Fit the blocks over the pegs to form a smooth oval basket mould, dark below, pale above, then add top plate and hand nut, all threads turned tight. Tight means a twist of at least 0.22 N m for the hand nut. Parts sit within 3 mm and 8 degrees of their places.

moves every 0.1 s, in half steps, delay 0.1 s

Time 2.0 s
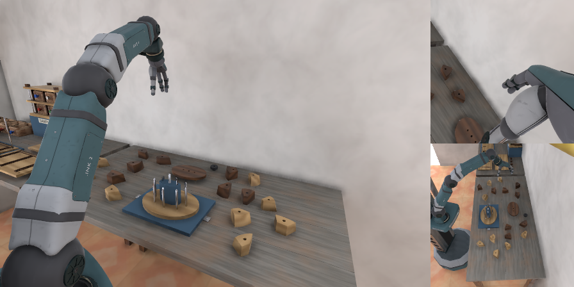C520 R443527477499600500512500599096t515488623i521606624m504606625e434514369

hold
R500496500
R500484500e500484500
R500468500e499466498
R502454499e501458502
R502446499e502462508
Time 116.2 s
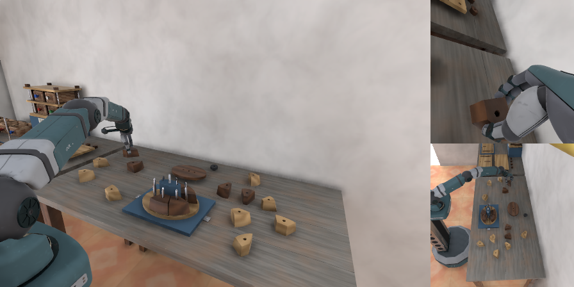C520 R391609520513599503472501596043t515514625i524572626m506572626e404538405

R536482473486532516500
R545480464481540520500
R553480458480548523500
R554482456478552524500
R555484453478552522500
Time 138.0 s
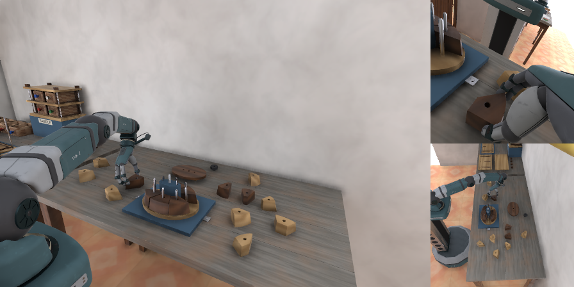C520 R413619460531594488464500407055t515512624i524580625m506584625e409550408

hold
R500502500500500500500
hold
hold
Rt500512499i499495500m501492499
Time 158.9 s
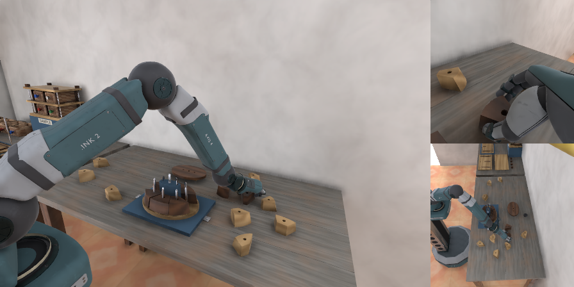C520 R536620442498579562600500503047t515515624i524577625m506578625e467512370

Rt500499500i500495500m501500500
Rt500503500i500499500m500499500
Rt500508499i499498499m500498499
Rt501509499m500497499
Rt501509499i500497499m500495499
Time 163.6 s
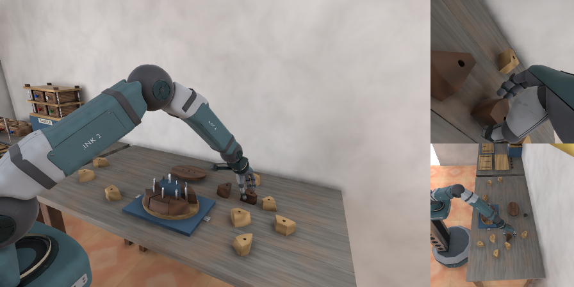C520 R536620443521597489547500588056t515511624i524582625m506582626e465514373

hold
R500496500t500494500i500507500m500507500
R500490500501502502500
R500484500502504504500
R499480498503506505500
R501480497503508505500
R501480497504510504500t500499500
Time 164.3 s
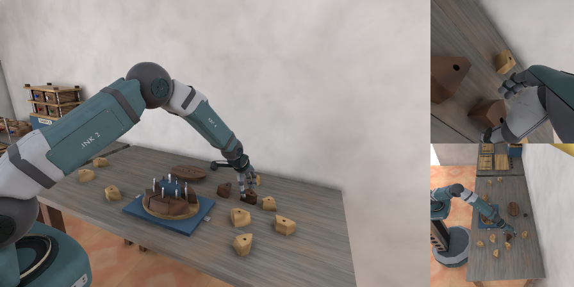C520 R535617443518598489550501587068t515506624i524588625m506589626e464512373

R500486500504508504500
R500492500503506505500
R500496500502504504500
hold
hold
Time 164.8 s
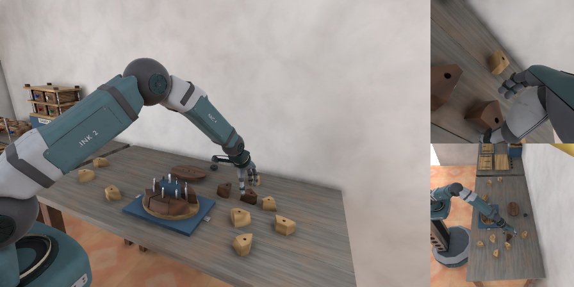C520 R535614443513599491555500583069t515505624i524588625m506589626e464510372

hold
R500504500t500506500i500494500m500495500
R500510500
R500520500i500494500m500495500
R499524498t500505500i500495500m500495500
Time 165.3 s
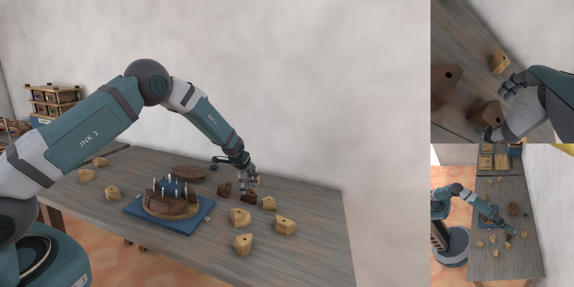C520 R535615443513599491556500583060t515509624i524583625m506585626e464511372

R502520499t500504500i500495500m500495500
R502514499t500504500i500495500m500495500
Rt500504500i500495500m500495500
Rt500504500i500495500m500494500
Rt500504500i500495500m500494500
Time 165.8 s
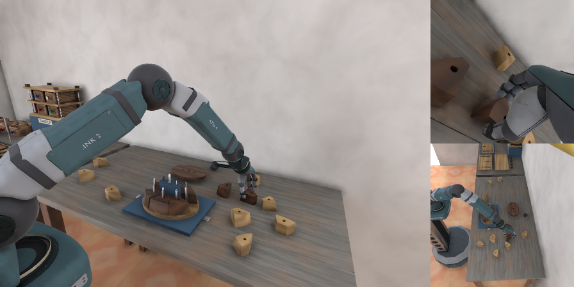C520 R535619443514599491556500583047t515515624i524576625m506578626e465513373

Rt500504500i500496500m501494500
Rt499500500i500501500m501499499
Rt500504500i500499500m500498499
Rt500506499
Ri500497499m500497499
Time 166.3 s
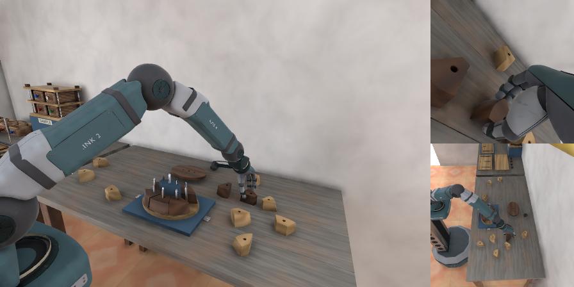C520 R535619443514599491556500583043t515516625i524574625m506574625e465513373

Rt501506499m500496499
hold
Ri499498500
hold
R500500500499496498500
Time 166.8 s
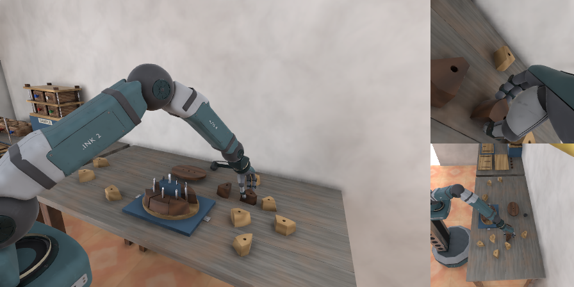C520 R535619443514599491556500583041t516517624i524573625m506574625e465513373

R498500501497492495500
R498502501496488491500
R497502499496486491500
R497502499496488491500
R498502501496492493500
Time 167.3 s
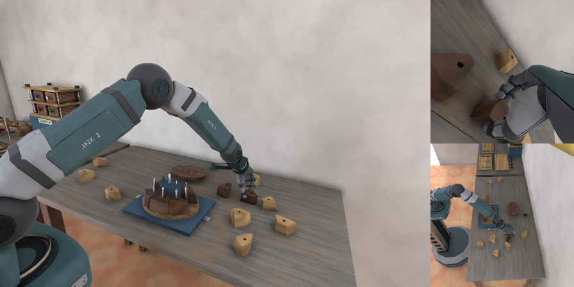C520 R535620443521597489548500588041t516517624i524573625m506574625e464513373

R500502500498496496500
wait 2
Rt500509499i500496500m500494499
Rt500515498i500493499m500492498
Rt500516498i499492499m500491498
R500500500t500516497
R496492502
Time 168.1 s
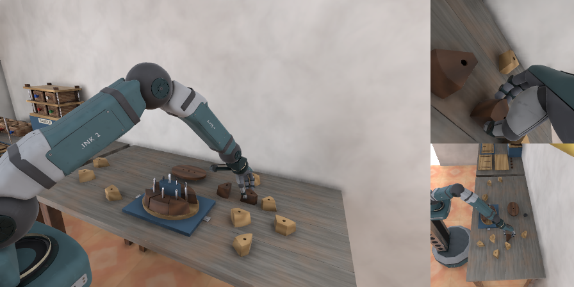C520 R535620443523597489545499589040t515518624i524572625m506574626e464513373

R490480503500498500500t501516497
R476462505m500491497
R460450509501496502500
R440440514501494502500
R422440514502492504500
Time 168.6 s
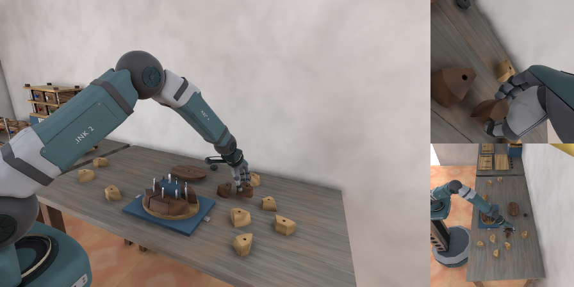C520 R529611444523597490543499590039t515518624i524572625m506574625e460507371

R406448513502490504500
R397456513500490504500
R394464510501490506500
R390468508501490506500
R387470502500488504500
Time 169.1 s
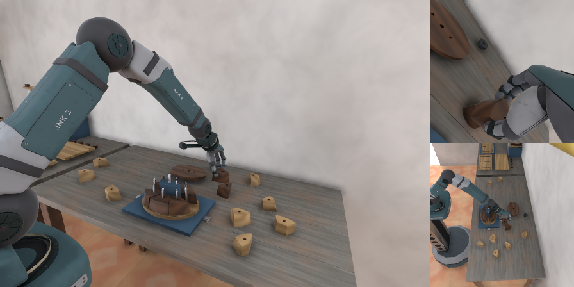C520 R503599447520598493535499594039t515518624i524572625m506574625e446494367

R387468498502488504500
R387468493501488506500
R389468488501488506500
R389470483501488506500
R388470477501488506500
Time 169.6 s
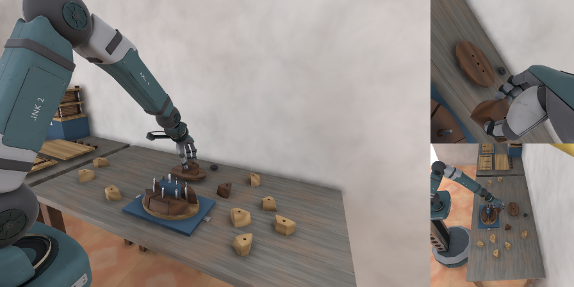C520 R474591445517598497524499597039t515518624i524572625m506574625e432483358

R390472472501488506500
R395478469501488506500
R409490469498490505500
R424504473498492505500
R448516481500494504500
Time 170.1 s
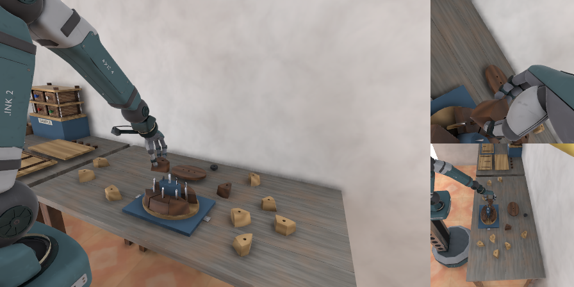C520 R448585437513599499514500599039t515518624i524572625m506574625e420477344

R468522489
R485522496
R493516499498498501500
R498508501
hold
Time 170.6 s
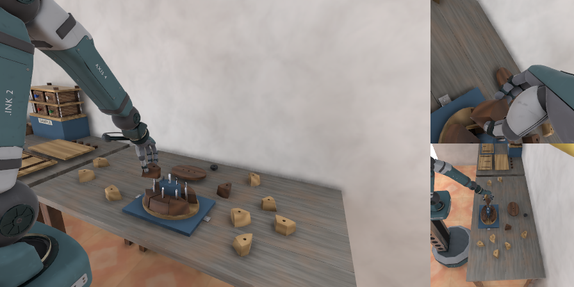C520 R442590434512599499511500599039t515518624i524572625m506574625e419477344

R500500500
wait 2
R503502501503504501500
R503506501504506503500
R503508501
R503510501501502502500
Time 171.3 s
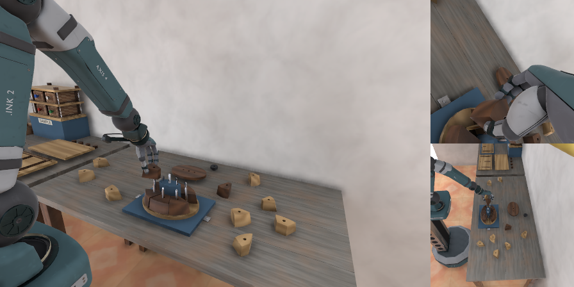C520 R442591435511599500514499599039t515518624i524572625m506574625e419477345

R502512499
R500512500
R500510500
R500510500
R500512500
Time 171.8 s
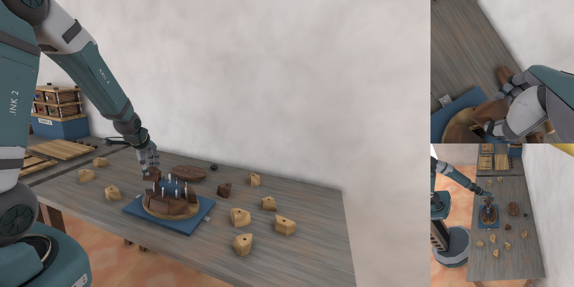C520 R442594435510600500515499599039t515518624i524572625m506574625e420478347

R498512501t502516497i499493498
R497512499
R497510499
R498510501
R500510500
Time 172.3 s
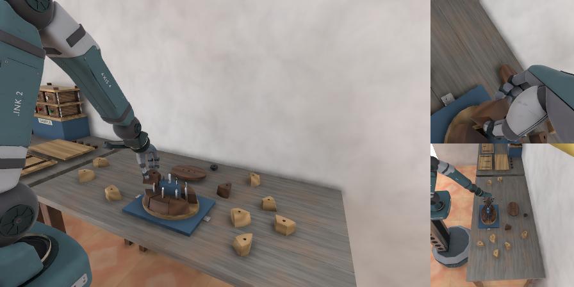C520 R442597435510600500515499599039t516518624i524571625m506574625e421478350

R500512500
R500512500
R498512501
R498510501
R500510500
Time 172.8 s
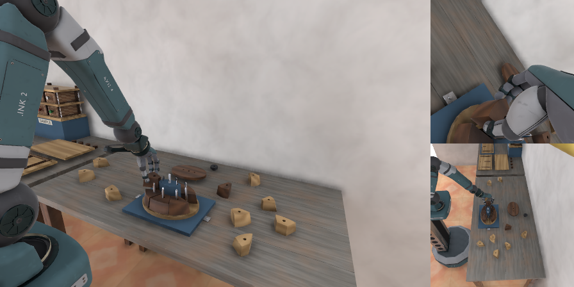C520 R442600435510600500515499599039t516518624i524571625m506574625e421479352

R500512500
R500512500
R500512500502498499500
R500498500500500500500
Rm501493499
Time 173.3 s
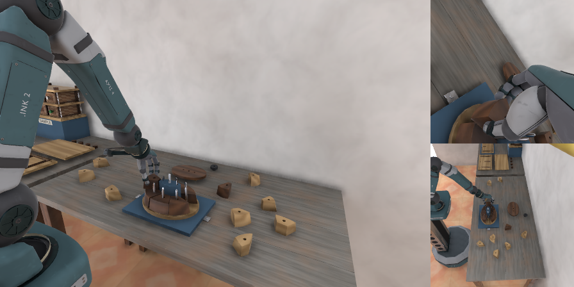C520 R442603435510599501514498599039t516518624i524570624m506573625e422480354

hold
R500500500
hold
hold
R500500500501504502500
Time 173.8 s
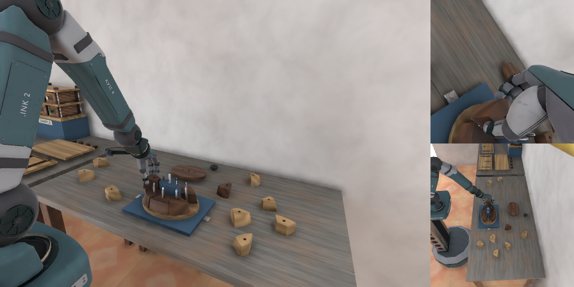C520 R442602435510600500515498599039t516518624i524571625m506573626e422480354

R501502502500506504500
R501502502501508506500
R501502502501510506500
R501504502501504502500
R500504500499496498500
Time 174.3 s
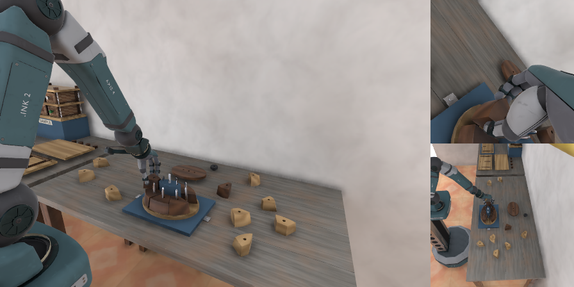C520 R442602435506600501521498598039t515518624i524571625m506573625e422480354

R497504499499492494500
R497504499498490492500
R497502499498488492500
R496502500498488492500
R497502499499490494500
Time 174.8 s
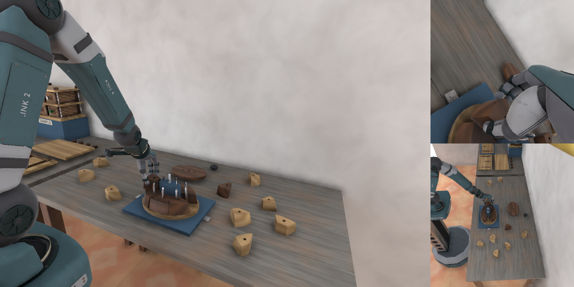C520 R442602435512599501512498599039t516518624i524571625m506573625e422480354

R497502499498494496500
R498502501498500501500
R501502502500506504500
R501502502501508506500
R501502502500508504500
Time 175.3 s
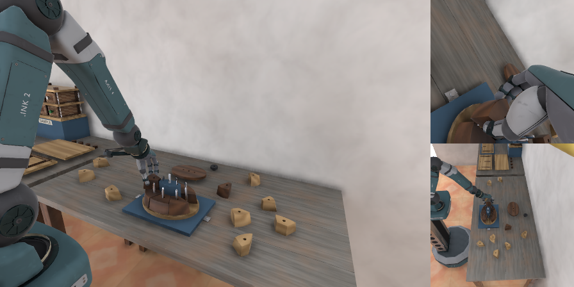C520 R442602435512599501512498599039t516518624i524571625m506573625e422480354

R501502502499504503500
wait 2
R498504501
R498508501
R500512500
R500516500497498499500
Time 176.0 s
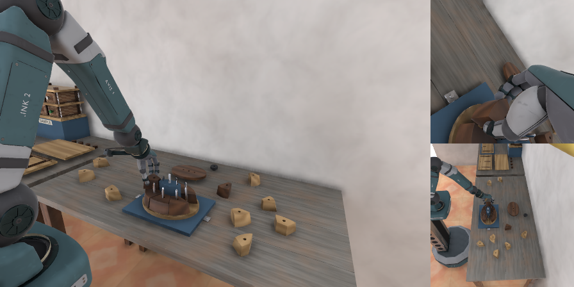C520 R442603435510599501514498599039t516518624i524571625m506573625e422480354

R498520501497496499500
R498520501497496499500
R501498502500500500500
R500494500
hold
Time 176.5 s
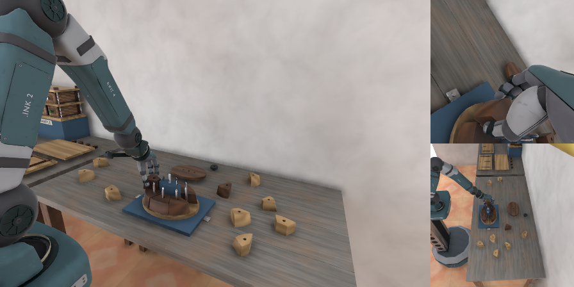C520 R442604435511599500513499599040t516517624i524571625m506574626e422481355

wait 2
R500500500
hold
R500500500498502501500
R501502502497504504500
R501502502496506506500
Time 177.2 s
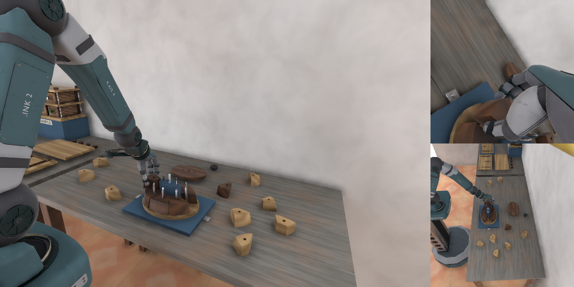C520 R442604435510599500514499599040t516518624i524571625m506574626e422481355

R501502502498506505500
R500502500498500501500
R497502499497492495500
R496502497498488492500
R496502497500486491500
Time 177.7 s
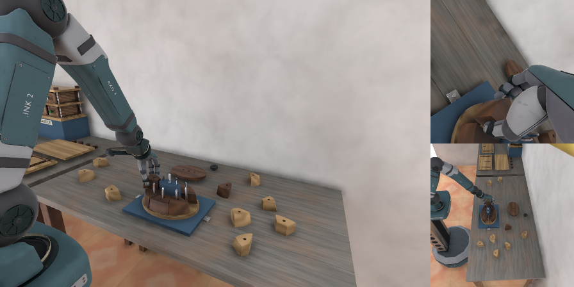C520 R442604435509600497514501599040t516518624i524571625m506574626e422481356

R496502497499486489500
R497502499498486492500
R499502498499490494500
R499502498498494496500
R500500500498502501500
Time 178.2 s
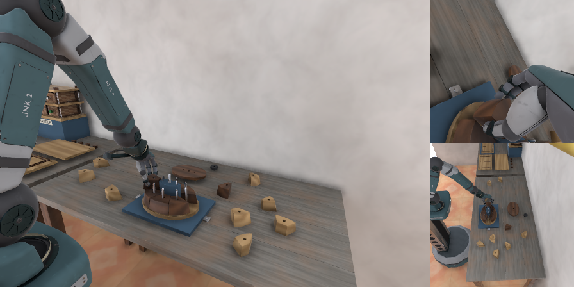C520 R442604434517598499503501600040t516518624i524571625m506574626e422481355

R501500502499508507500
R502500504502510508500
R501500502501510506500
R501500502
hold
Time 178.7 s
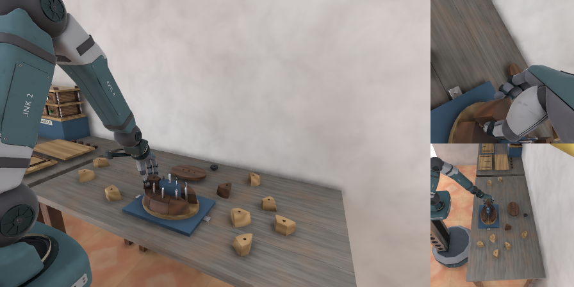C520 R442604435513599498509501600040t515518624i524571625m506574626e422481355

hold
R500502500
R500504500i498494499m501491497
R500508500
R502510499502500499500
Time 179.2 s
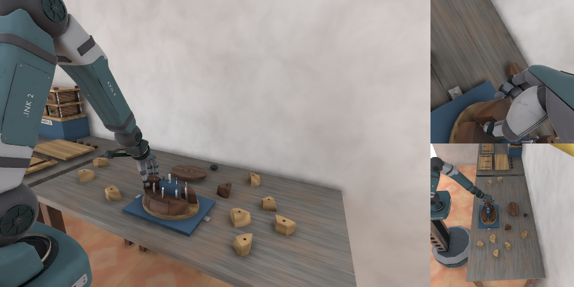C520 R442605435513599497509501600040t515518624i524571625m506574626e422481356

R502512499501498497500
R500510500
R500508500501498497500
R500506500
hold
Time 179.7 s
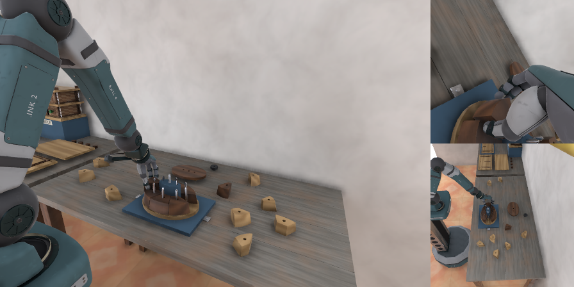C520 R442607435514599499508500600040t516518624i524571625m506574626e423482358

hold
Rt501508499i499497500m500495499
Rt500499500i500499500m500499500
Rt500498500i500502500m500502500
Rt500496500i500504500m500504500
hold
Rt500497500
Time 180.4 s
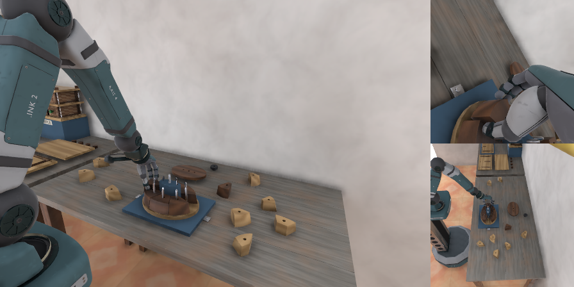C520 R442608435514599498508500600046t516515624i524575625m506577626e423482358

hold
Rt500497500
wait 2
R500498500
R500492500
R500476500t500501500i500502500m500502499
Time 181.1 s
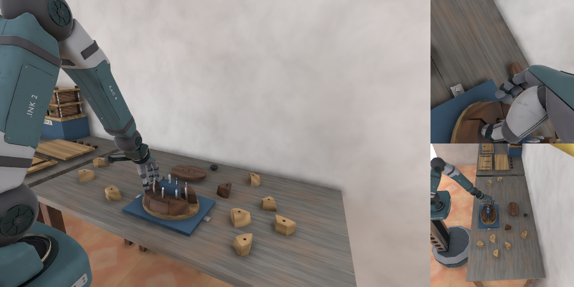C520 R442607435514599498508500600050t516512624i524576625m506578626e423482358

R500458500t500502500m500501499
R500444500i500502500
R500436500t499502500i500502500
R500442500
R500458500
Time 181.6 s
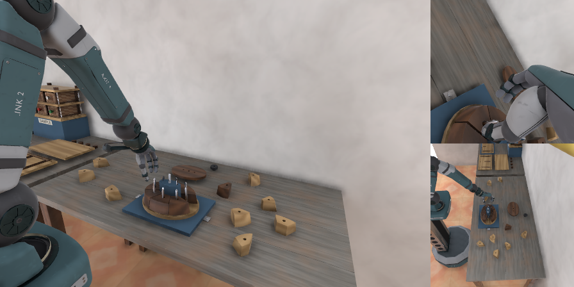C520 R442596435514599499508500600050t516513624i524578625m506579625e420478349

R500476500
hold
hold
hold
R512500507501504502500t500488500i500512500m500512500
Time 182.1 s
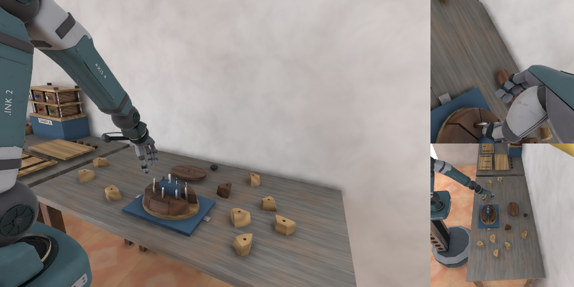C520 R442590434514599499508500600050t515514624i524579625m506579625e419477344

R528498515500512504500t500484500i500517500m500516500
R548500525503522510500
R568502533505530511500
R588508539507536514500
R603514541508542516500
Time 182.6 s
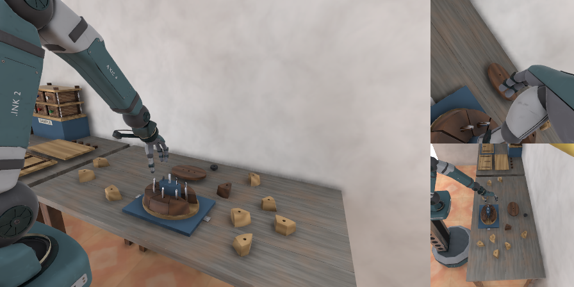C520 R451590440508600499522499597081t515499624i524595625m506595625e422478349

R610522537510542515500
R611530530512542514500
R612536523511540513500
R612540518511540513500
R612542514511538513500
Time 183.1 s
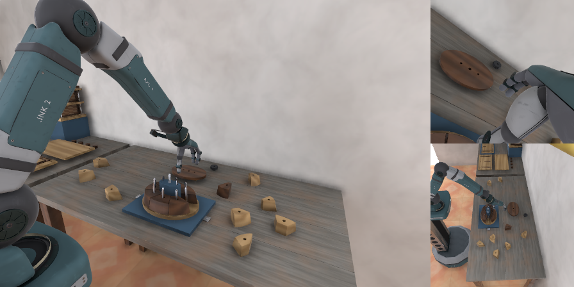C520 R478596449494600506557498582082t515498624i524596625m506595625e435487362

R610542510511538513500
R606544506512536510500
R598544500511532508500
R581540498508524507500
R560534495507518505500
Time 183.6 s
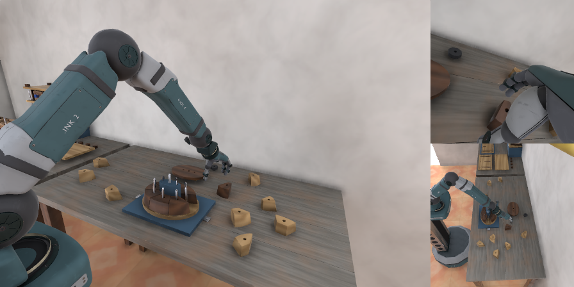C520 R505608453487597518581500559082t515498624i524596625m506595625e450499371

R536526496505512502500
R516516496
R506506499
R502502499500500500500
hold
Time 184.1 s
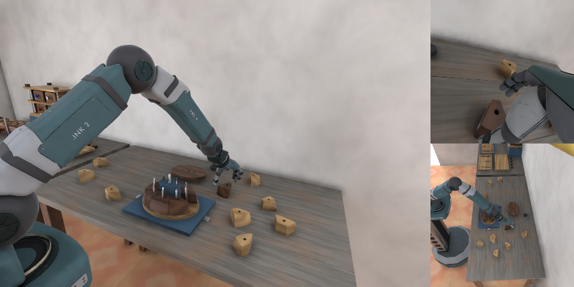C520 R514613453486596523586500551082t515498624i524596625m506595625e455505373

hold
R499506498t500506500i500494500m500495500
R499514498
R499522498t500506500i500494500m500495500
R500526500t500506500i500494500m500495500
R500524500t500506500i500494500m500495500
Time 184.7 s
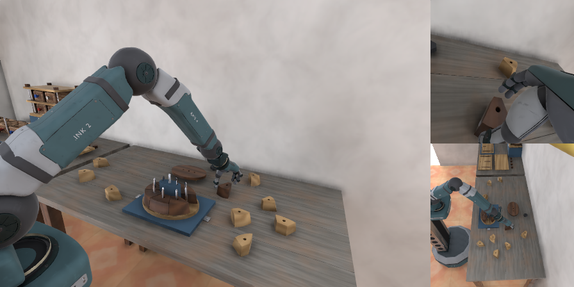C520 R513616453486596523586500551071t515503624i524590625m506590625e456506374

R499518498t500505500i500494500m500495500
R499508498t500505500i500494500m500495500
Rt500505500i500494500m500495500
Rt500505500i500494500m500495500
Rt500499500i499500500m501495500
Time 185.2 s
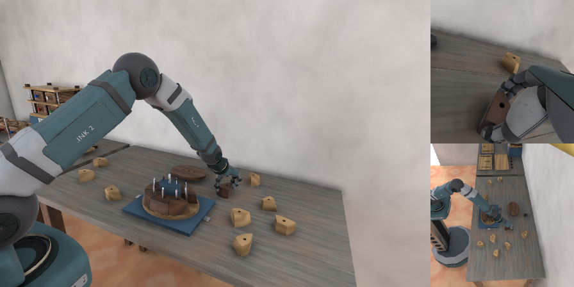C520 R513620453486596523586500551056t515511624i524581625m506583625e457508375

Rm501495500
Rm500495500
Rt500504500i500498500m499500500
Rt501509500i500496500m500499500
Rt501511500m500499499
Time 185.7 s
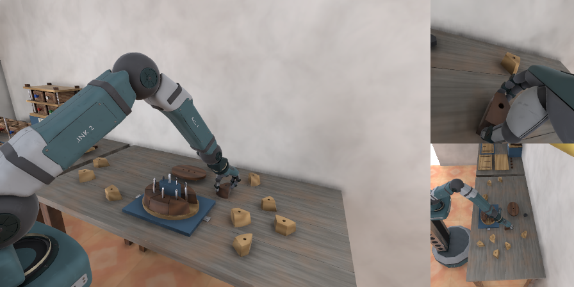C520 R513620453486596523586500551055t515509624i523581625m506577625e457508375

Rt501509500i500496500m500498499
Ri500494500m500496499
hold
R501500502499496498500
R501500502496490496500
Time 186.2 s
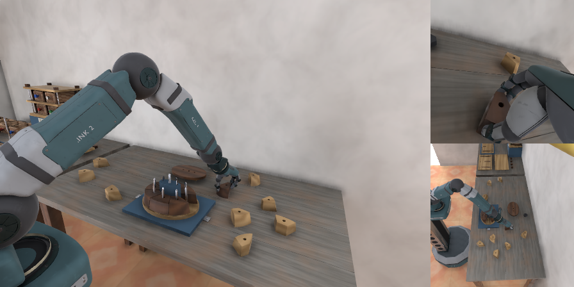C520 R513620453486596523586500551052t515512625i525582626m506576625e457508375

R499502503489484492500
R499502503486476489500
R497502504484472486500
R497502504484470486500t499508499i499494499m500499500
R497502504484470486500
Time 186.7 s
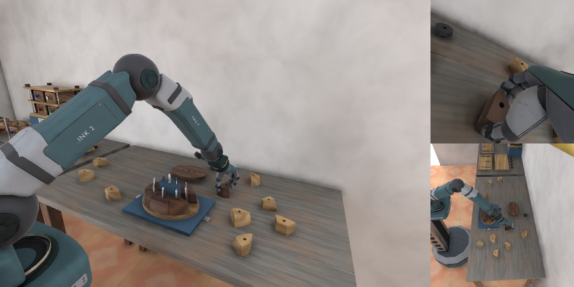C520 R513620453493599510575499566051t516512625i525581626m506576625e457509376

R497502504486470485500
R496502502487470482500
R496502502487470482500
R496502502487470482500
R496502502488470481500
